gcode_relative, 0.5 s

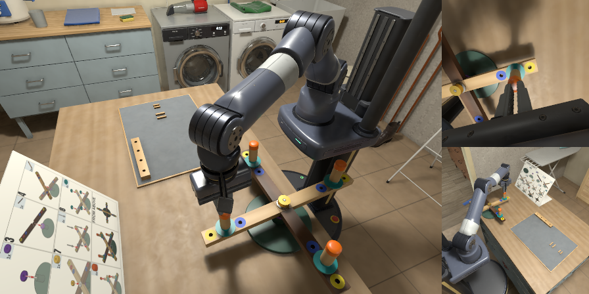R 574 349 171, -8 0 -100, 100 5 -8, 9. Base. Camera 696 637 636, -26 -69 -67, -94 34 2

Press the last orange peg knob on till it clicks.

G91 G1 X-0.6 Y0.1 Z7.1 A0.2 B-0.9 C0.1 S9.6
